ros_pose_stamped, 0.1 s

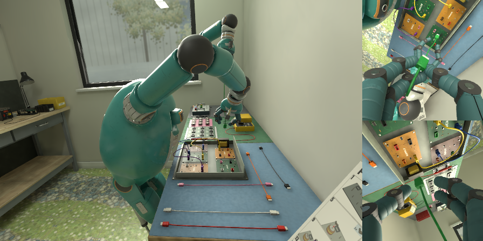R 390 -39 217, -19 59 -79, -93 15 33, 32, tips 0 -25 146, 12 24 146, -12 24 147. L 389 34 442, -17 -31 -93, 87 39 -29, 0, tips 0 10 145, 12 -13 148, -12 -1 144. Base. Camera 305 -937 501, -13 95 -28, 99 11 -8
right_pose: {position: {x: 0.3895, y: -0.0395, z: 0.2175}, orientation: {x: -0.577, y: 0.749, z: 0.306, w: 0.110}}
right_gripper: {position: 0.0318}
right_thumb: {thumb_x: 0.0000, thumb_y: -0.0248, thumb_z: 0.1456}
right_index: {index_x: 0.0115, index_y: 0.0239, index_z: 0.1465}
right_middle: {middle_x: -0.0115, middle_y: 0.0243, middle_z: 0.1466}
left_pose: {position: {x: 0.3892, y: 0.0336, z: 0.4416}, orientation: {x: 0.523, y: 0.833, z: -0.183, w: 0.010}}
left_gripper: {position: 0.0000}
left_thumb: {thumb_x: 0.0000, thumb_y: 0.0101, thumb_z: 0.1446}
left_index: {index_x: 0.0115, index_y: -0.0135, index_z: 0.1476}
left_middle: {middle_x: -0.0115, middle_y: -0.0006, middle_z: 0.1435}
base: {forward: 0.0000, left: 0.0000, turn_left: 0.000}

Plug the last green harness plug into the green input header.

right_pose: {position: {x: 0.3937, y: -0.0240, z: 0.2146}, orientation: {x: -0.579, y: 0.748, z: 0.300, w: 0.124}}
right_gripper: {position: 0.0255}
right_thumb: {thumb_x: 0.0000, thumb_y: -0.0218, thumb_z: 0.1456}
right_index: {index_x: 0.0115, index_y: 0.0207, index_z: 0.1465}
right_middle: {middle_x: -0.0115, middle_y: 0.0211, middle_z: 0.1466}
left_pose: {position: {x: 0.3894, y: 0.0340, z: 0.4416}, orientation: {x: 0.523, y: 0.833, z: -0.183, w: 0.010}}
left_thumb: {thumb_x: 0.0000, thumb_y: 0.0007, thumb_z: 0.1407}
left_index: {index_x: 0.0115, index_y: 0.0000, index_z: 0.1425}
left_middle: {middle_x: -0.0115, middle_y: -0.0003, middle_z: 0.1425}
base: {forward: 0.0002, left: 0.0000, turn_left: 0.000}
